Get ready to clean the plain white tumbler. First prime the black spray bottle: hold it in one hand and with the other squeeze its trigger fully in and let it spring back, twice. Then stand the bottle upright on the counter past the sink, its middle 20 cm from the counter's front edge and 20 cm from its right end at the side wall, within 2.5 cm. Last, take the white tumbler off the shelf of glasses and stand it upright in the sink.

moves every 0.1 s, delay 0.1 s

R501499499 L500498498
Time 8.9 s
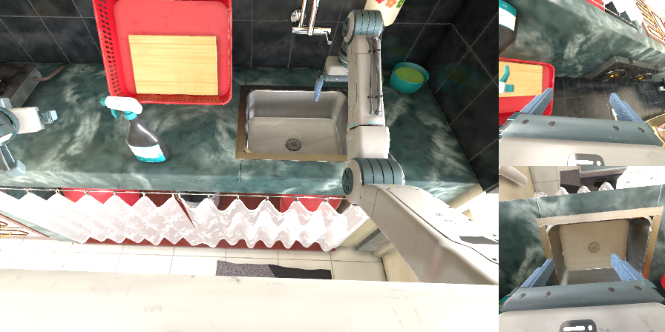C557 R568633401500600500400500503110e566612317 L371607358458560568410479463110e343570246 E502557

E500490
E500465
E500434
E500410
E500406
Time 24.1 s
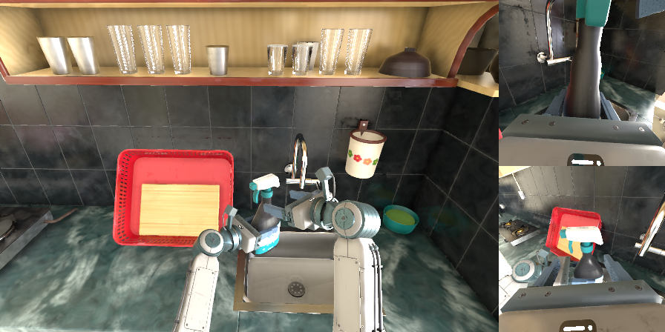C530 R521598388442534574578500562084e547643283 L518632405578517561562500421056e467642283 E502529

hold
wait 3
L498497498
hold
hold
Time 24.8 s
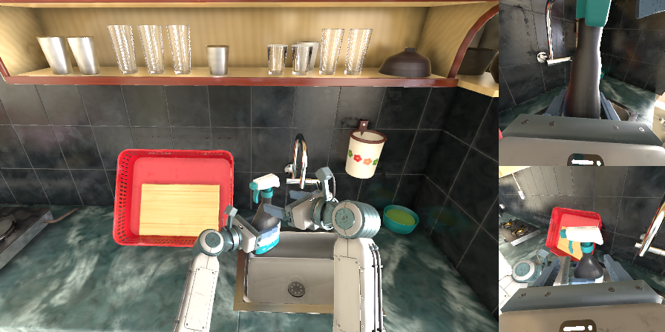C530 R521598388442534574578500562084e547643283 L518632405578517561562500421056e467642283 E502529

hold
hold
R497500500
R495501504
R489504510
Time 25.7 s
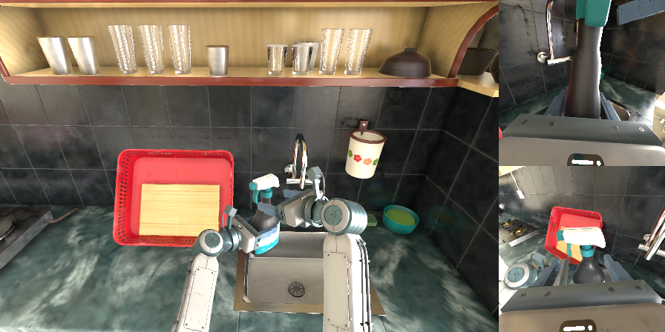C530 R518601393442534574578500562084e542641284 L518632405578517561562500421056e467642283 E502529

R485507517
R488504513
R490503510
R493502506
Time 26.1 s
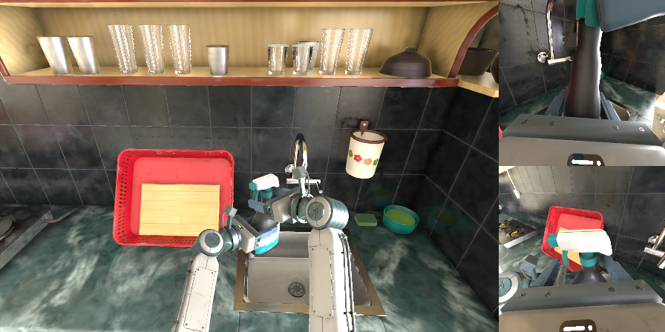C530 R511605401442534574579500561084e538638286 L518632405578517561562500421056e467642283 E502529

R496501504500500500462
R500499502
R502499501
R503498500
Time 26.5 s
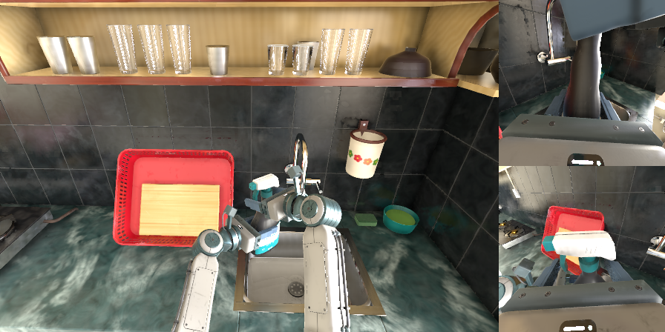C530 R509606404442534574579500561084e537637287 L518632405578517561562500421056e467642283 E502529

hold
hold
R499498497500500501490
hold
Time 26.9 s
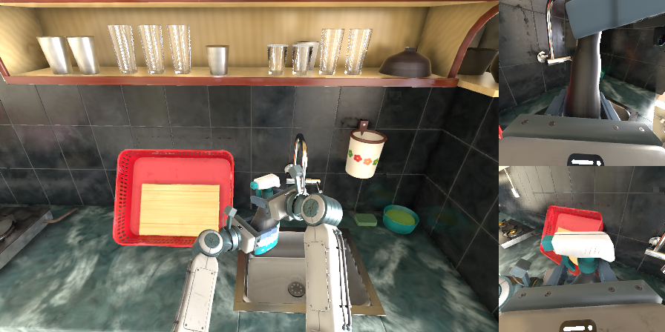C530 R510606404443534575579499561052e538637288 L518633405578517561562501421056e467642283 E502529

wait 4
R497498496499500501526
R496498495499500501532
hold
R496498495
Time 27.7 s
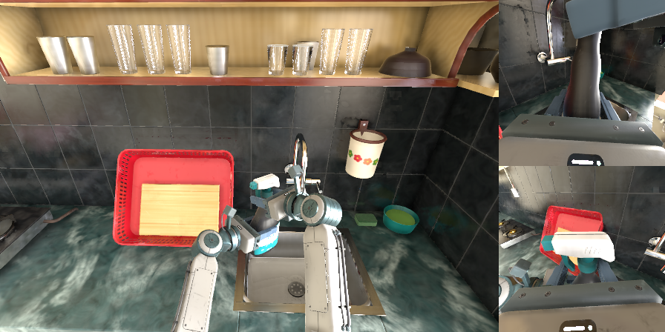C530 R510606404443534575579499561062e538637287 L518633405578517561561500421056e467642283 E502529

hold
hold
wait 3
R500498498500500500462
R502498499
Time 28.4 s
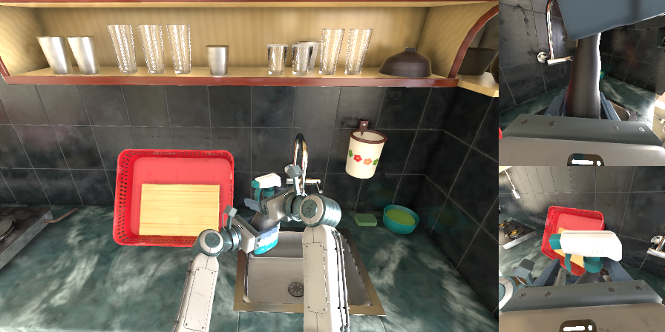C530 R509606404442534574579501561084e537637287 L518632405578517561562500421056e467642283 E502529

R503498500501500500460
R503498500
R502498499500500500466
R500498497500499500500
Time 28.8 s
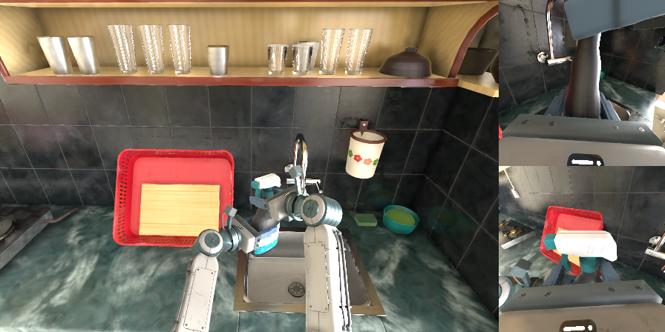C530 R510606404443533575579500561059e538637287 L518632405578517561562501421056e467642283 E502529

hold
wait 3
R497498496499500501532
R495498495
R495497494
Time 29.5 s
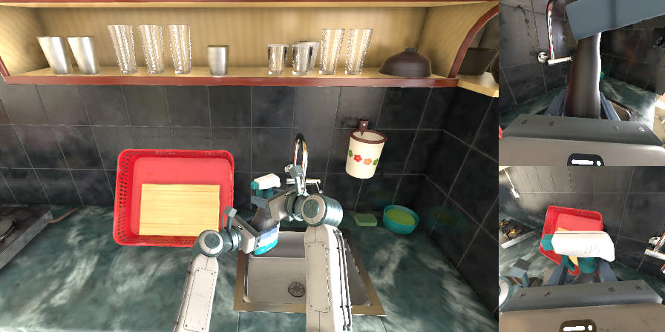C530 R510606404443534575579499561052e538637288 L518633405577517561562501421056e467642283 E502529

hold
hold
hold
R502497495
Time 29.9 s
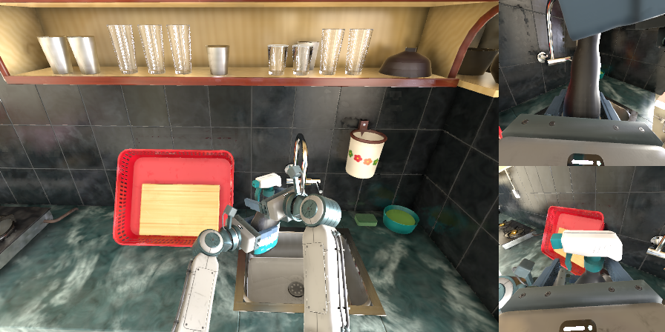C530 R509606404442534574579500561084e537637287 L518632405578517561562500421056e467642283 E502529

R506495491
R511492483
R517488475
R523484467
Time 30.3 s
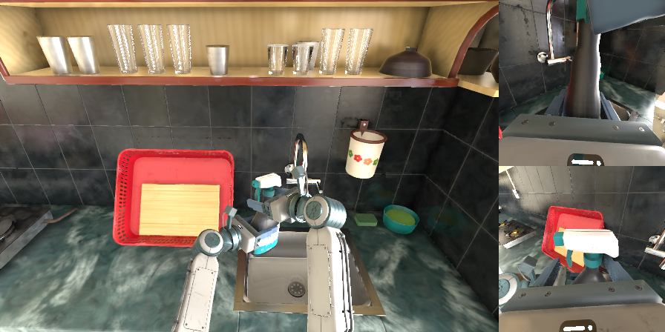C530 R511605401442534574579500561084e538638286 L518633405578517561562500421056e467642283 E502529

R527481464501500500500
R530478471506501502500
R530476483511502504479
R529473495517504505500
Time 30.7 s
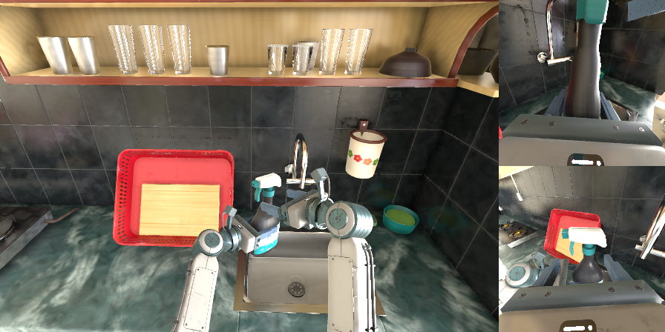C530 R521598391443530576580499561084e545642283 L518632405578517561562500421056e467642283 E502529

R527472504519505506500
R525471509521505507500
R523471512521506508500
R521472514521506508500
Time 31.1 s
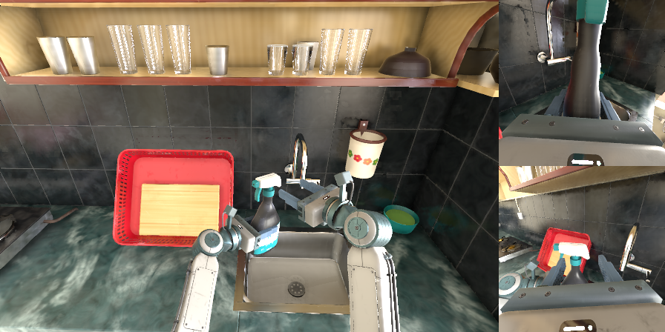C530 R530589392445508583583492555063e555645280 L518633405578517561562500421056e467642283 E502529

R519473516521507509500
R518473519521508509500
R516474521521509509500
R514474522520510509500 L499497498
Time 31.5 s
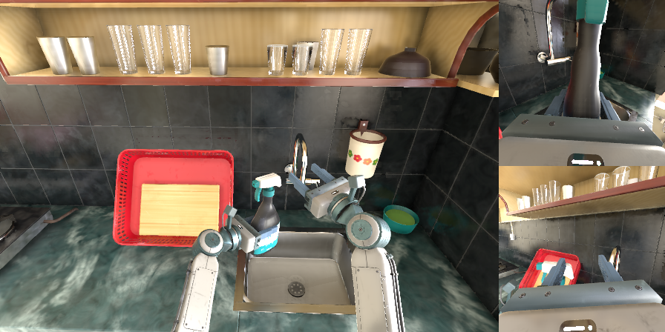C530 R537580399453482586588488546063e560646279 L518632405578517561562501421056e467642283 E502529

R513474522518511509500
R513473523517513509500
R513472523515514510500
R513470523513516510500
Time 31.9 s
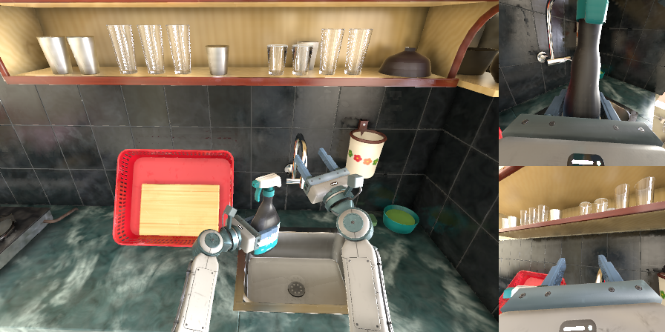C530 R542573407465461585594489533063e558643283 L518633405578517561562500421056e467642283 E502529

R512468521511516510500
R513466520508517509500
R513465517505516509500
R512467513503514507500
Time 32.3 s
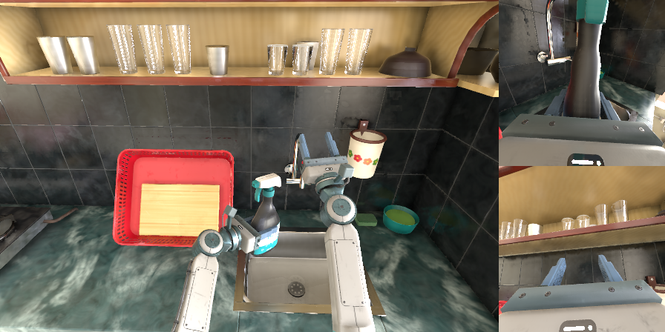C530 R547562416490445583599499511063e552638291 L518633405578517561562500421056e467642283 E502529

R510470508502511506500
R509473506500509505500
R511470506498509505500e493481518 Le499498502
R513462507496511506500
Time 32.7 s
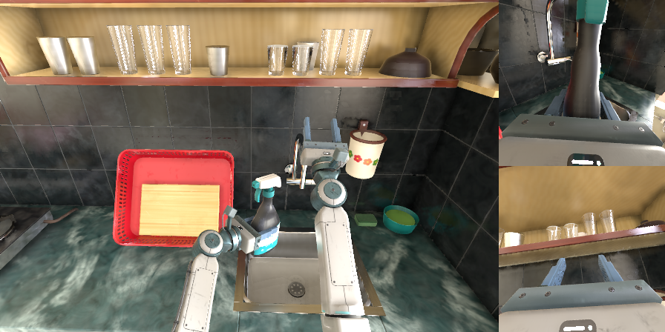C530 R551554421505443582600506498063e547633297 L518634405578517561562500421056e467643283 E502529

R516453510492512507500
R514442514488512506500
R509448514484510505500
R504452512481508504500
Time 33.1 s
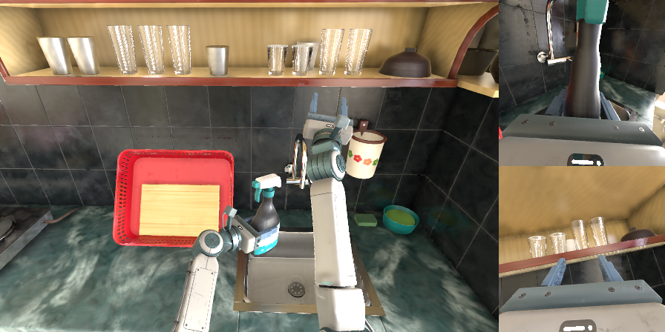C530 R556538425521452585598512483063e545623306 L518633405578517561562500421056e467642283 E502529

R498457509479506503500
R492463507477505502500
R485470505477504502500
R479475503477504501500
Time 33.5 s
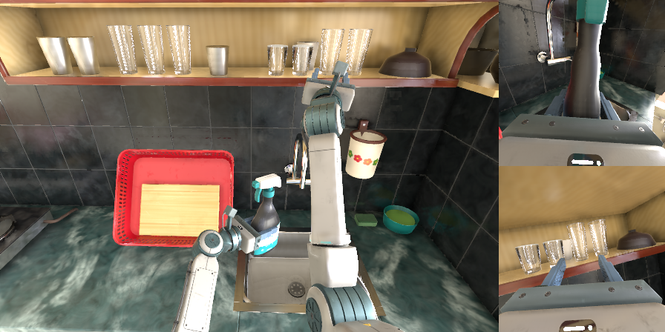C530 R556525429528472592596511474063e541607317 L518633405578517561562500421056e467642283 E502529

R473480501478505501500
R467483498479505500500
R463487501482503500500
R463492511488498500500
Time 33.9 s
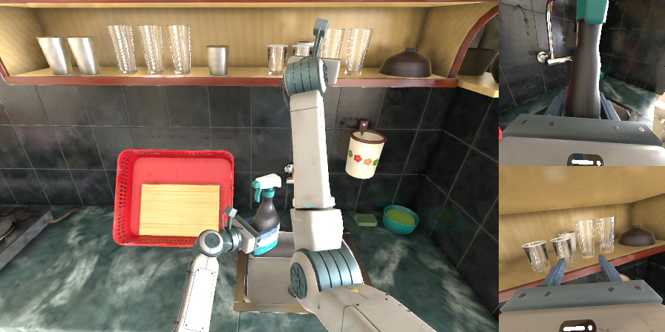C530 R547519431533498594594504467063e534590323 L518633405578517561562500421056e467642283 E502529

R465497522494493500500
R468501530498489500500
R469503534500487500500
R469504535501487500500
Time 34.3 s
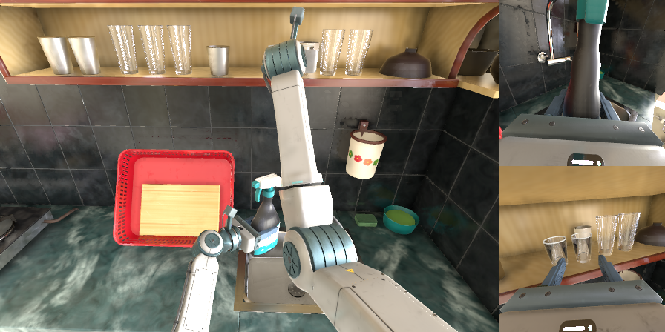C530 R534517440527508596596500473063e531579325 L518633405578517561562500421056e468642283 E502529

R470503532501487500500
R473501526501489500500
R480500517501491500500
R489498508
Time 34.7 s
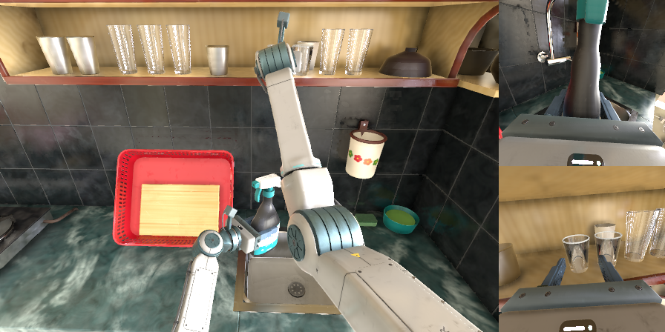C530 R524519450514508599599500486063e532572327 L518633405578517561562500421056e467642282 E502529

hold
hold
R501498497500500501500
R501498497
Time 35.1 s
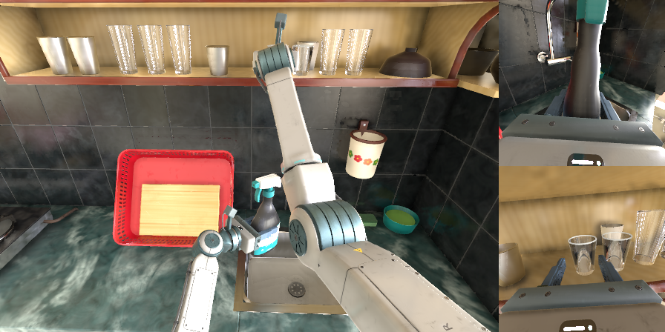C530 R521519453510507599600500490063e533570328 L518633405578517561562500421056e467642283 E502529

hold
hold
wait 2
R500496495
R500495494
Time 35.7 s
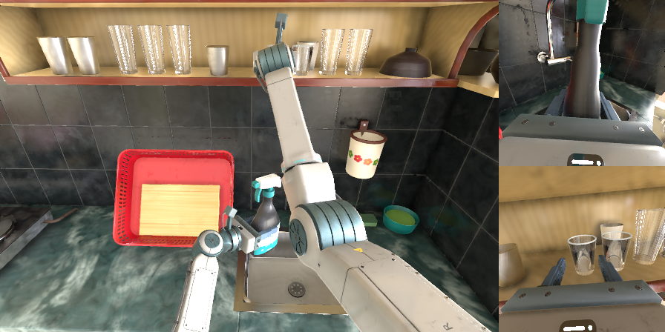C530 R522519453510508599599501490063e533570328 L518633405578517561562500421056e467642283 E502529

hold
hold
hold
hold
R503497503
